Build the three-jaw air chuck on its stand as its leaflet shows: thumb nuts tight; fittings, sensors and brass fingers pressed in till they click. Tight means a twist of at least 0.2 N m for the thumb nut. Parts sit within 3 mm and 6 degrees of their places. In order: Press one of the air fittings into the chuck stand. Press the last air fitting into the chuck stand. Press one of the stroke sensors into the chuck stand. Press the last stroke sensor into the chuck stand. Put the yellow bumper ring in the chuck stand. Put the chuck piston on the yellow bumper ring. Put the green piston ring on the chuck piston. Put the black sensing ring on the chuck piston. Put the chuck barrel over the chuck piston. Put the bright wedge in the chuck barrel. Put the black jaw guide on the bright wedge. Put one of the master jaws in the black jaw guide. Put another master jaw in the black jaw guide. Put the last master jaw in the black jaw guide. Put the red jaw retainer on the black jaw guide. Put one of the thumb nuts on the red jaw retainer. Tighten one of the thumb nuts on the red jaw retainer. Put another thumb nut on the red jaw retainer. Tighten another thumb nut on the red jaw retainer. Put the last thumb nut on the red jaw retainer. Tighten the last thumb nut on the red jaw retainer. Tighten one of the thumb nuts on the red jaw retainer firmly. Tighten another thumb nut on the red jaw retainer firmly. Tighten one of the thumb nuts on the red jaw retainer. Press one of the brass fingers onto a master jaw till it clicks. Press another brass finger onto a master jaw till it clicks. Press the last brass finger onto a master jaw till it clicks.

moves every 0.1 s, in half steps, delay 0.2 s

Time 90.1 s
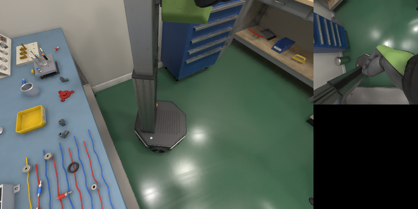C556 R619563305428537559558579522000t515541623i517553625m506544568r490541560e583485292

B550500491
B556500490
B561499489
B565499489
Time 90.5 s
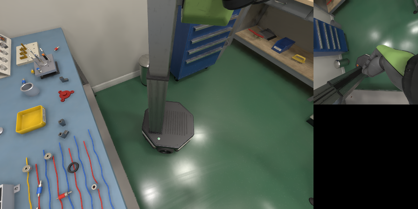C556 R640563301429537560558579520000t515541623i517553625m506544568r490541560e605485288

B568499490
B571499491
B573499490
B573499490
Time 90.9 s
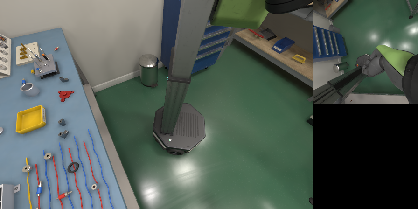C556 R662563295431537562559579519000t515541623i517553625m506544568r490541560e624485284

B573499490
B573499491
B572499492
B570499492
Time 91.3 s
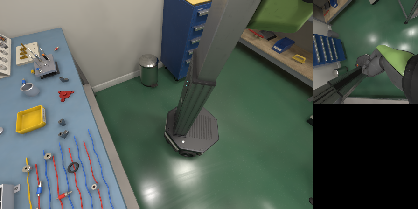C556 R694563286433537564559579517000t515541623i517553625m506544568r490541560e658485275

Ri500497499 B566499492
B563499493
B558499494
B553499495
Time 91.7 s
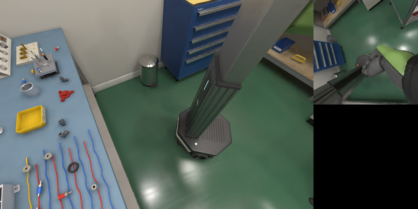C556 R717563279434537566559579516000t515541623i517553625m506544568r490541560e677485270

B547500495
B541500496
Ri501497499 B535500496
B528500496
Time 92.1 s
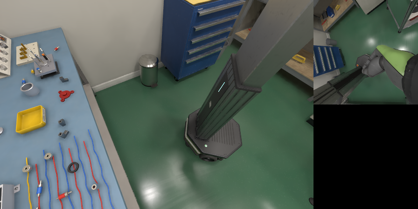C556 R736563272435537567560579515000t515541623i517553625m506544568r490541560e698485264

B520500497
B512500498
hold
hold
